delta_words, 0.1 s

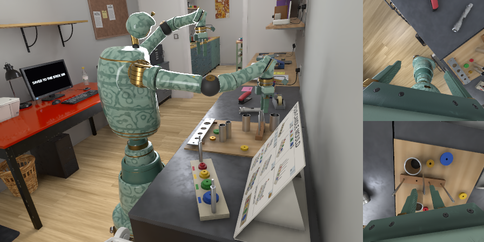R 367 433 1112, -1 100 -1, -1 -1 -100, 32. L 108 201 1543, 0 100 0, 24 0 -97, 110. Base. Camera 569, -3 38 92, 100 8 0

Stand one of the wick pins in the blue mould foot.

R down 4 near 1 tipaway 0 L right 0 B500500500
